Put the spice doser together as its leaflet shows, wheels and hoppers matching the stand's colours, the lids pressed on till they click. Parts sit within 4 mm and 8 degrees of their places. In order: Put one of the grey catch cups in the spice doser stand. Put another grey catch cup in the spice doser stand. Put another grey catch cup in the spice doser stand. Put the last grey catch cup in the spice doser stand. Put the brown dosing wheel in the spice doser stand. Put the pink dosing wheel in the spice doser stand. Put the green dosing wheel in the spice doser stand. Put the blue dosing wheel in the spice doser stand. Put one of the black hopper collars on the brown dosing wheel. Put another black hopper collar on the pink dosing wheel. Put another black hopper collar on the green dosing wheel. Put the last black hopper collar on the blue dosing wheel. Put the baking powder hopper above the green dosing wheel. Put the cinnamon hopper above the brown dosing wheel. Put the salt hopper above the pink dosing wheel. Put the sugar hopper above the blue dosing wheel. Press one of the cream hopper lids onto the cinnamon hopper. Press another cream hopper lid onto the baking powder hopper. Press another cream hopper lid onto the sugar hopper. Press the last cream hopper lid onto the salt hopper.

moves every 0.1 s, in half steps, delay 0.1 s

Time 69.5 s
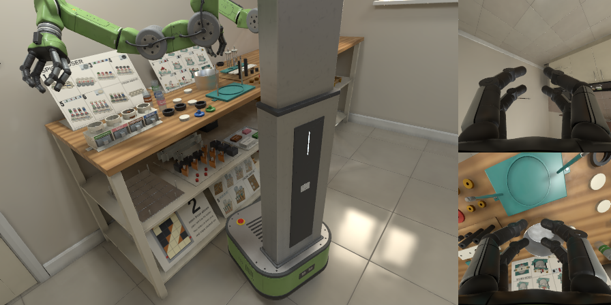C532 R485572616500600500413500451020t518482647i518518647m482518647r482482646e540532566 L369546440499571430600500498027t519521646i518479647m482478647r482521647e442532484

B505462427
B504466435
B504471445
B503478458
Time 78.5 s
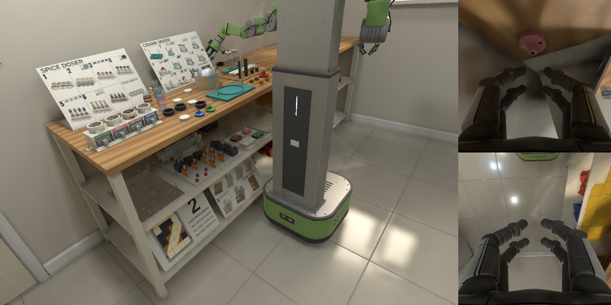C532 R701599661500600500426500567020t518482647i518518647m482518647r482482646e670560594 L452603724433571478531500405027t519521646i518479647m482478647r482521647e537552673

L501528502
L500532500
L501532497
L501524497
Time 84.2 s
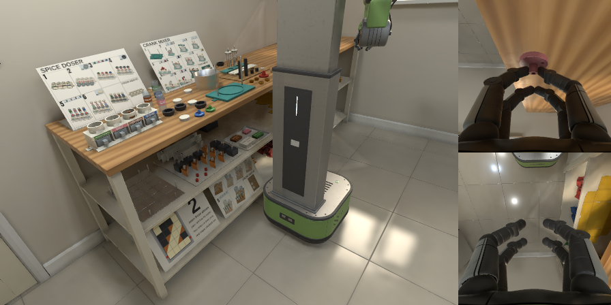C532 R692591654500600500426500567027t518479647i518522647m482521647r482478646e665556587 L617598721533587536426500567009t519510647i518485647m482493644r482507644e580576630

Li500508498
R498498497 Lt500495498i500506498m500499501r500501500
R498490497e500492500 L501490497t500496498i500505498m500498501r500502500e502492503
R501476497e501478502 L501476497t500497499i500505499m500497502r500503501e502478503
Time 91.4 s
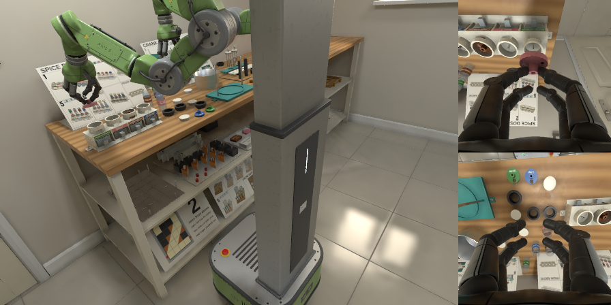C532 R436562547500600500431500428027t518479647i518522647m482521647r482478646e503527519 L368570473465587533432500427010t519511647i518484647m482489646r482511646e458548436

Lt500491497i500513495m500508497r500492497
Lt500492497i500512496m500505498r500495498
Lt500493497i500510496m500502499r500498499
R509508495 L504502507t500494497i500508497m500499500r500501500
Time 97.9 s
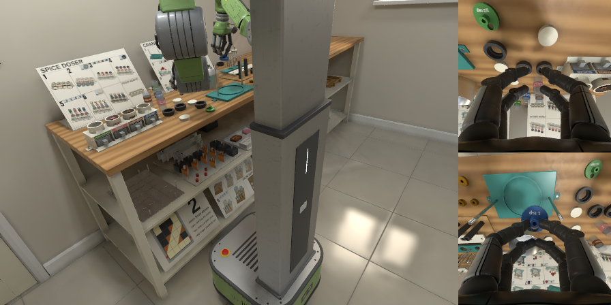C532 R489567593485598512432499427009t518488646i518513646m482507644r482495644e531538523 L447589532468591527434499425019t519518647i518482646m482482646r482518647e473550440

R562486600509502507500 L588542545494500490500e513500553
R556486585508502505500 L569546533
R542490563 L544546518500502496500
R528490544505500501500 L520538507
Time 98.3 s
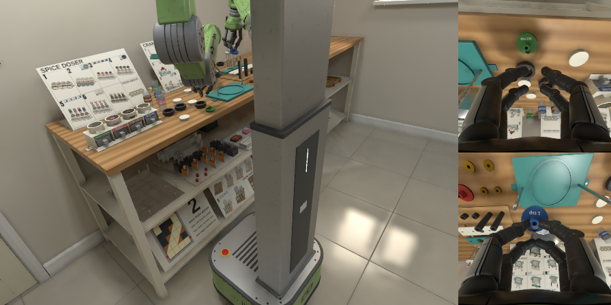C532 R502565614480597517432499427009t518488646i518513646m482507644r482495644e532535535 L465598542473594522434499425019t519518647i518482646m482482646r482518647e475550451

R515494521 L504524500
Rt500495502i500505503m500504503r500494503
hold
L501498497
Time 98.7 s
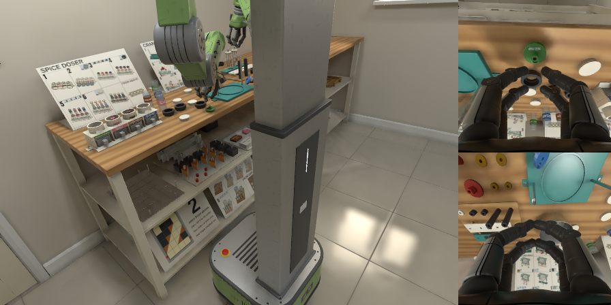C532 R506564620480596518432500427000t518493645i518506644m482507644r482494644e533534539 L467603543474594523433500425019t519518647i518482646m482482646r482518647e476551452

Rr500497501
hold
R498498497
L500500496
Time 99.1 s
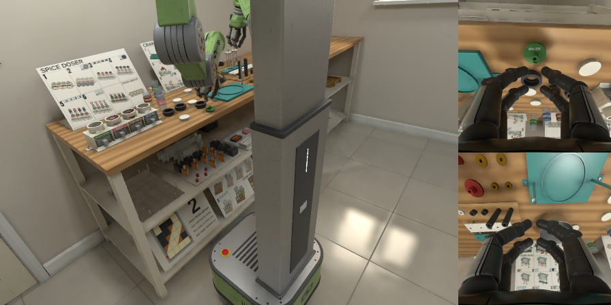C532 R506564620480596519432500427006t518489646i518511646m482511647r482489646e533534539 L468603543474594523433500425019t519518647i518482646m482482646r482518647e476551452

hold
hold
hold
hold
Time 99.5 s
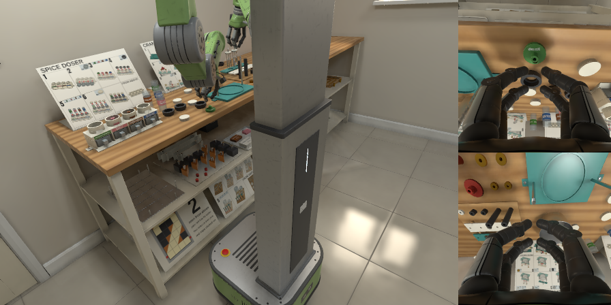C532 R505564620480596519432500427006t518489646i518511646m482511647r482489647e533534539 L467603543474594523433500425019t519518647i518482646m482482646r482518647e475551452

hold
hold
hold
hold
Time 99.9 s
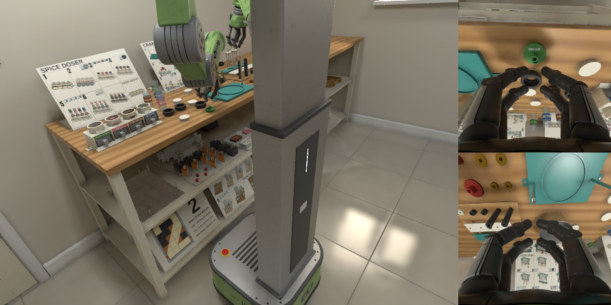C532 R506564620480596519432500427006t518489646i518511646m482511647r482489647e533534539 L467603543474594523433500425019t519518647i518482646m482482646r482518647e476551452

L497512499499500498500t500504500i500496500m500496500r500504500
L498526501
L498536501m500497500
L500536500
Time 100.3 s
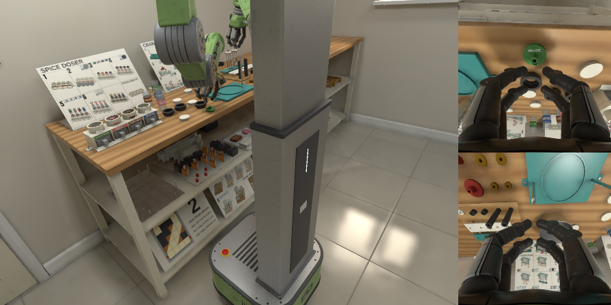C532 R506564620480596519432500427006t518489646i518511646m482511647r482489647e533534539 L467606543475594522433500425025t519520647i518480646m482480646r482520647e475552453

L501528497
L501520497
hold
hold
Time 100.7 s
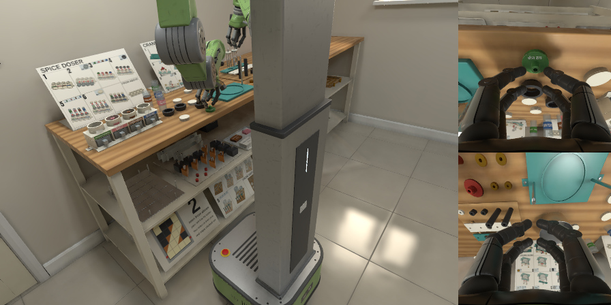C532 R505564620480596519432500427006t518489646i518511646m482511647r482489647e533534539 L467612544475594522433500425027t519522647i518479646m482479647r482522647e475553453

hold
Rt500494500i500506500m500506500r500494500 Lt500494500i500505500m500505500r500494500
Rt500490500i500511500m500511500r500490500 Lt500490500i500510500m500510500
Rt500491500 Lt500495500m500505500
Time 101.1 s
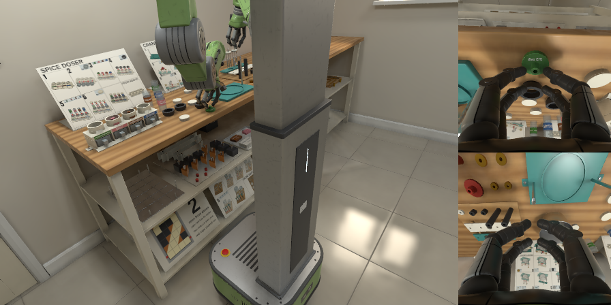C532 R505564620480596519432500427011t518486646i518513646m482513647r482487647e533534539 L467613544475594522433500425022t519519647i518480646m482481647r482519647e475553453

Rr500494500 Lt500495500i500504500m500505500r500494500
Lt500498499m500502499r500497499
Lt500494497i500505497m500507497r500493497
Lt500494498i500508497m500508497r500493497
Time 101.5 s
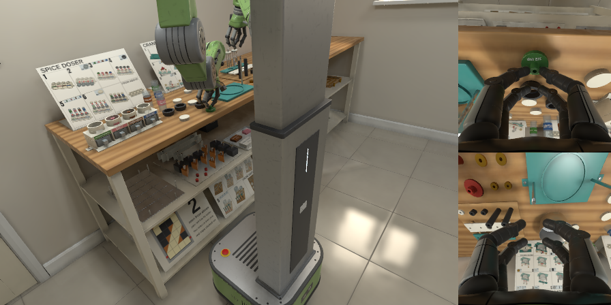C532 R505564620480596519432500427026t518479646i518521647m482521647r482479647e533534539 L467613544475594522433500425012t519513647i518485647m482487646r482513646e475553453

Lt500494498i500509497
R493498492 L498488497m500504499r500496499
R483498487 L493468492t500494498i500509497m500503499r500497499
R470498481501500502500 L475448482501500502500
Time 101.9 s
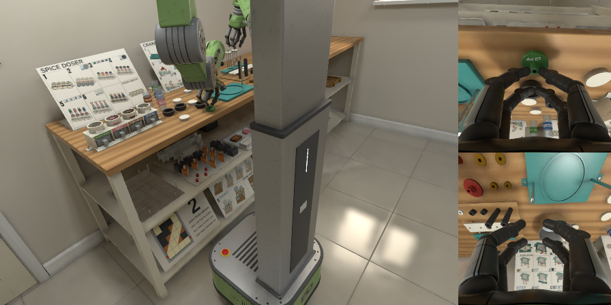C532 R505564620480596519432500427027t518479646i518521647m482521647r482479647e533534539 L467611544475594523433500426010t519512646i518486646m482493644r482508644e475553452

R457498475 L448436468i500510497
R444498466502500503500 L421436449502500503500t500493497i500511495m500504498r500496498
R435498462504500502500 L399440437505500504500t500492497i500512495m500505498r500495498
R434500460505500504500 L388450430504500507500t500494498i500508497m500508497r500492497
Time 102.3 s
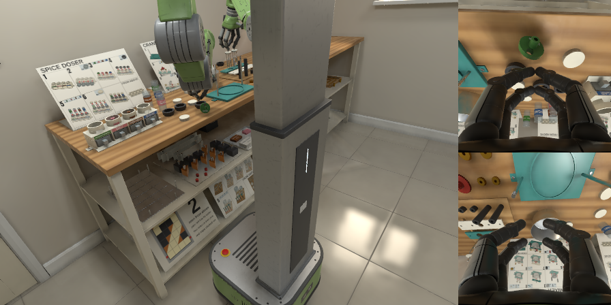C532 R495564615478596520432500427027t518479646i518521647m482521647r482479647e531536536 L455599536474593524433500426000t519507644i518494643m482494644r482507644e473552446

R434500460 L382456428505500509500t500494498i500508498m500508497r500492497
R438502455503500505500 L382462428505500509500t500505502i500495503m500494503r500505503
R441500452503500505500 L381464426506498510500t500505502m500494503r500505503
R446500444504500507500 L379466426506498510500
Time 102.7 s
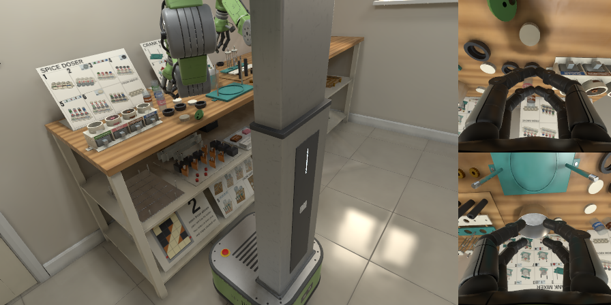C532 R482564606476594523431500427027t518479646i518521647m482522647r482479647e528539531 L431590522470591528433501426000t519509645i518493645m482493645r482508645e473551434

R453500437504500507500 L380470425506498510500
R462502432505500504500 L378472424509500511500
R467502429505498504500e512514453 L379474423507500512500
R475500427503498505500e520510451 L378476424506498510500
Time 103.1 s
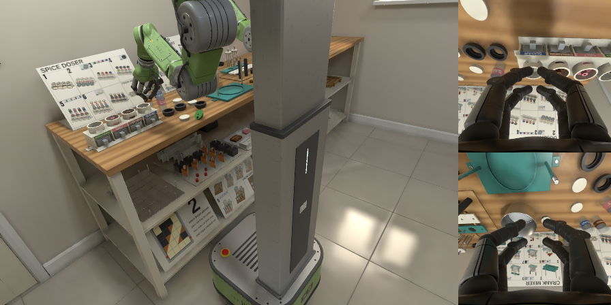C532 R472565594473593526431501427027t518479646i518521647m482522647r482479647e528543523 L407584507465587533433501426006t519511646i518490646m482489647r482511647e475552429

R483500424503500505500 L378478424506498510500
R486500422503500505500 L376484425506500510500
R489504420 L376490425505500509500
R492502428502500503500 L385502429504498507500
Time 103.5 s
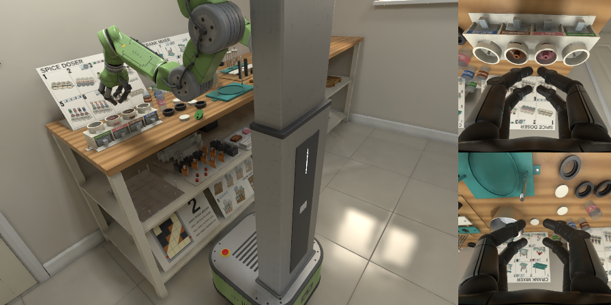C532 R468565579470591529431500427027t518479646i518521647m482522647r482479647e532546513 L382580493460584537432501426006t519511646i518490646m482489647r482511647e472552433

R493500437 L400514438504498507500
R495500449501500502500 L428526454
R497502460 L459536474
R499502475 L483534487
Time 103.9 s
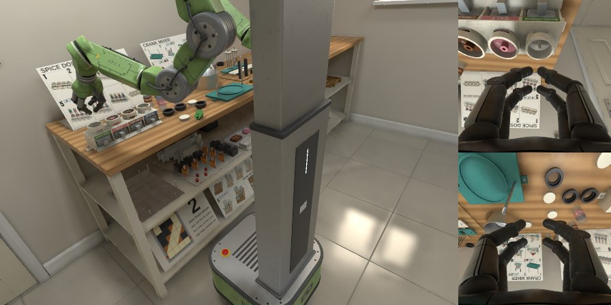C532 R467565567469590530431501427027t518479646i518521647m482522647r482479647e538547506 L364584482458582539433501426006t519511646i518490646m482489647r482511647e462553435

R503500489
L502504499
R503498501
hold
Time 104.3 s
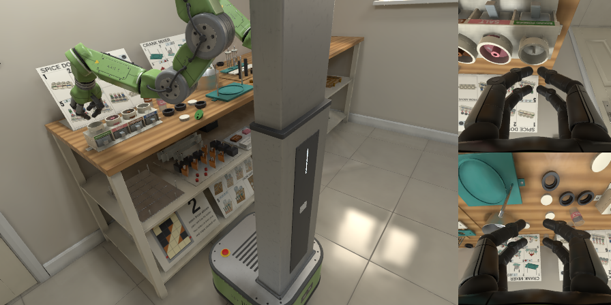C532 R467565564469590530431500427027t518479646i518521647m482522647r482479647e539548505 L362587481457581539433500426006t519511646i518490646m482489647r482511647e461554435

hold
R503498510 L520500507499506498500t500503500i500496501m500497500r500503500
R506498522 L544500515495512496500t500509500i500491501m500491500r500509500
R509500539 L571500530491524493500t500514500i500486500m500486500r500514500
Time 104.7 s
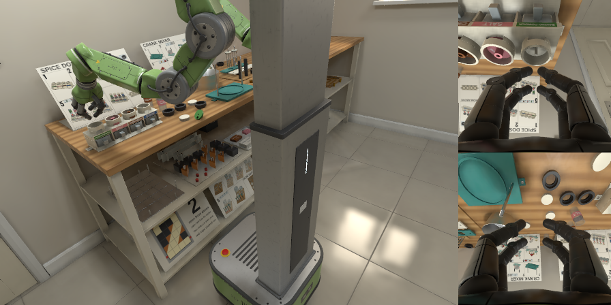C532 R467565566469590530431500427027t518479646i518521647m482522647r482479647e539548506 L365587482459582540431500428009t519513646i518488646m482488647r482513647e462554435

R512500551 L591502539487534489500t500517500i500483500m500483500r500517500
R513500560 L608504547480546486500t500517500i500481500m500482500r500518500
R516498565501500502500 L618504553476558484500t500514500i500484500m500484500r500515500
R518498566 L622504555469566483500
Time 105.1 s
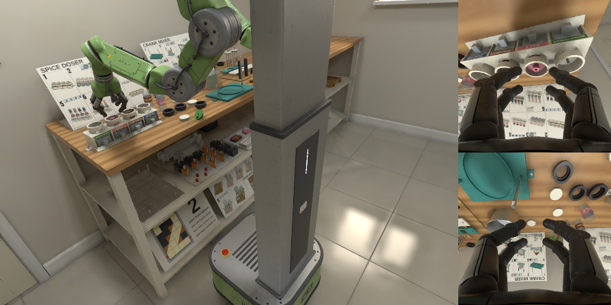C532 R469565576469590529431500427027t518479646i518521647m482522647r482479647e535547510 L384588490475589539415498447048t519533647i518469647m482469647r482531647e467553434

R521498567 L623504554466572486500
R530500561 L623502554463576489500m500498500e489486525
R538500556 L623504554462576495500
R549498547 L624506556462576499500r500501500
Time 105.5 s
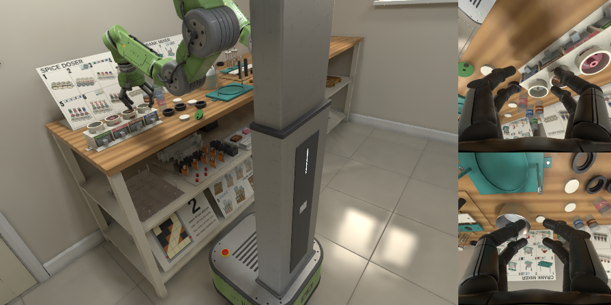C532 R473565590468590529431499427027t518479646i518521647m482522647r482479647e532547516 L409589501497597522400498495061t519539647i518462647m482461647r482538647e467550437

R557498541 L627508557463576504500
R562498530 L629510556466572509500
R567498523 L629514556468568512500
R568498516e515494494 L628522554473562514500
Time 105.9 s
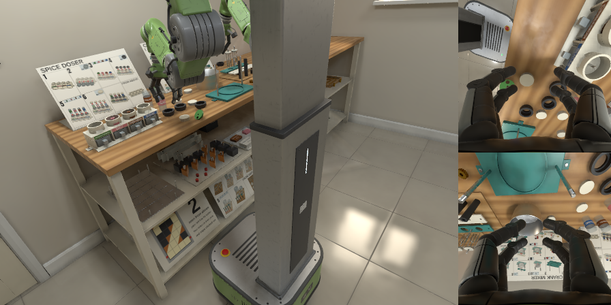C532 R485565598468590530432499427027t518479646i518521647m482522647r482479647e533546519 L434592512497600497411499545061t519539647i518461647m482461647r482539647e467547444

R568500513e516492492 L624530552478556513500
R560500511 L606540541484542512500
R552500509 L584546531491530508500
R538498505 L552546520496516505500
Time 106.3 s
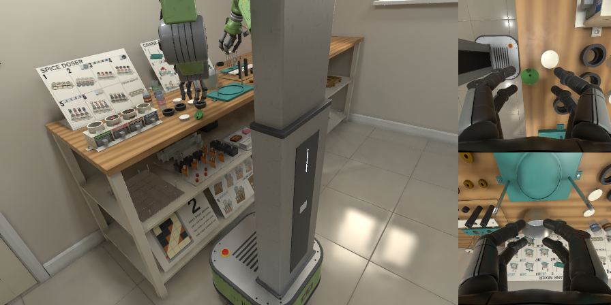C532 R498565601468590530431499427027t518479646i518521647m482522647r482479647e537545517 L457598522484597485432500573061t519539647i518461647m482461647r482539647e471546454

R527498502 L527542510498508501500
R513498499 L508526502
L501510497
hold
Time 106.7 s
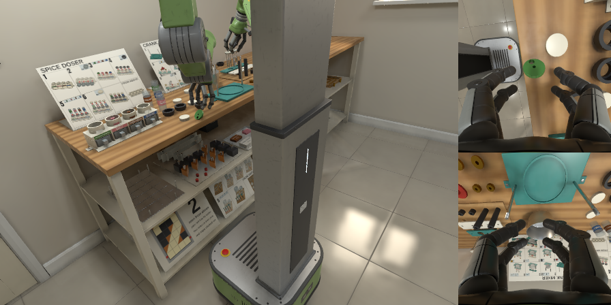C532 R502565602468590530431499427027t518479646i518521647m482522647r482479647e538545517 L462605524481597484436500577061t519539647i518461647m482461647r482539647e474549457

hold
L503506498503496501500
L503514498503494501500
L503524498
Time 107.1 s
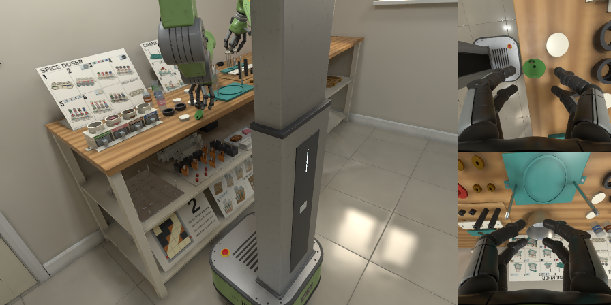C532 R502565602468590530431500427027t518479646i518521647m482522647r482479647e538545517 L463606524482597485435500576061t519539647i518461647m482461647r482539647e473549457

L502528499502498499500
L502532496
L500532496
R501498497 L501528497
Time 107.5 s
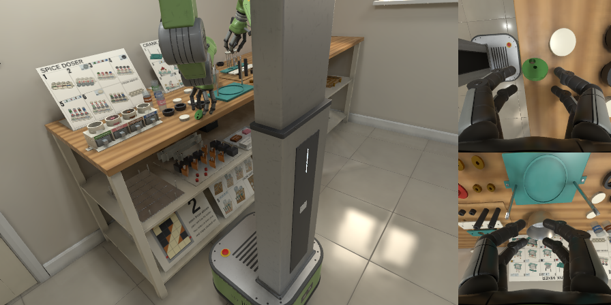C532 R502565602468590530431500427027t518479646i518521647m482522647r482479647e538545517 L463613524482597485433500575061t519539647i518461647m482461647r482539647e474551456

L499522498
hold
hold
hold
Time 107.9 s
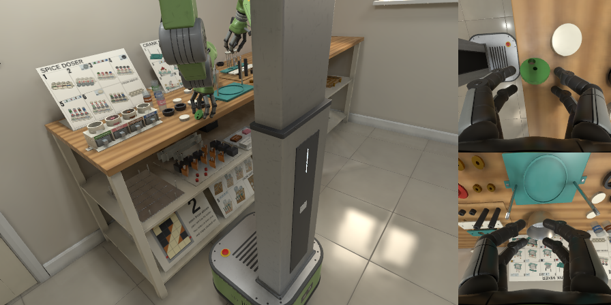C532 R503565602468590530431500427027t518479646i518521647m482522647r482479647e538545517 L463616524482597485434499575061t519539647i518461647m482461647r482539647e473553456

Lt500492500i500505500
hold
Lt500492500i500505500
Lt500493500i500505500
Li500505500
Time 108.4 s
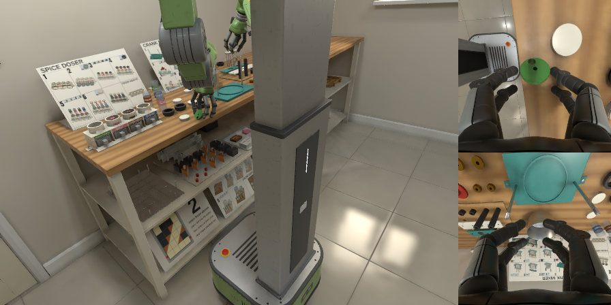C532 R503565602468590530431500427027t518479646i518521647m482522647r482479647e538545517 L463616524482597485434499575050t519531647i518466647m482461647r482539647e473553456

hold
Li500504500
Lt499498500i500504500
Lt499497500i500505500
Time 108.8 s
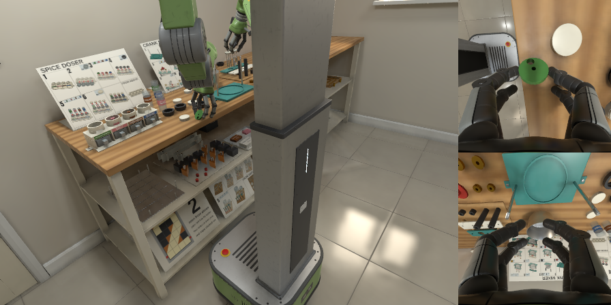C532 R503565602468590530431500427027t518479646i518521647m482522647r482479647e538545517 L463616524482597485434499575042t519527647i518469647m482461647r482539647e473553456

Lt499496499
Lt500495499i500506499
Lt500495498
L501498497t501495498
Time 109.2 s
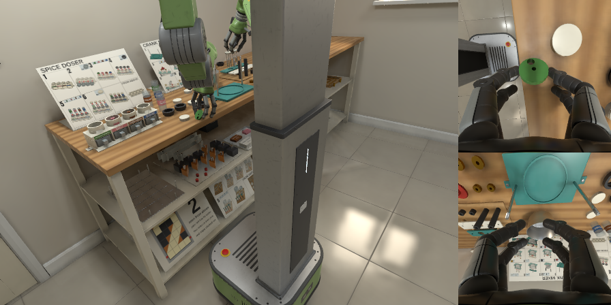C532 R503565602468590530431500427027t518479646i518521647m482522647r482479647e538545517 L463616524482597485434499575041t518526647i518470647m482461647r482539647e473553456

L501482497
L497460495t501500500
L485436486506498494500
L467426473512496486500t500500501e487494459
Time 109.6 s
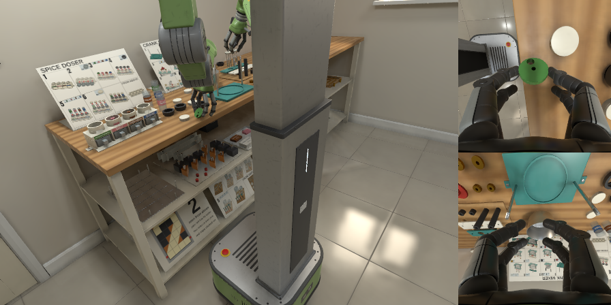C532 R502565603468590530431500427027t518479646i518521647m482522647r482479647e538545517 L463613524482597485434499575041t519526646i518470647m482461647r482539647e473552456

L443438455527494467500t499498501i500506499
L423458441540492453500t499496500i500506499
L417476435548490448500t499493499i500506499
L421488438551490449500
